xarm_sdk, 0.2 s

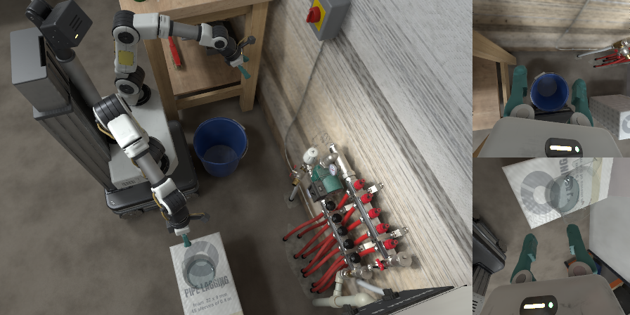R 115 -503 597, 0 -36 -93, 0 -93 36, 48. L 523 54 705, 54 -15 -83, -26 -97 0, 72. Camera 174 -757 1705, 17 40 -90, 95 -31 4
right.set_servo_cartesian([115.3, -502.8, 596.8, 158.7, -0.2, 0.2])
right.set_gripper_position(564)
left.set_servo_cartesian([522.8, 54.5, 705.5, 179.9, -34.1, -15.1])
left.set_gripper_position(850)

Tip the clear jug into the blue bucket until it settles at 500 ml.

right.set_servo_cartesian([115.5, -506.2, 593.0, 158.8, -0.1, 0.7])
left.set_servo_cartesian([522.6, 54.7, 705.6, 179.8, -34.1, -15.0])
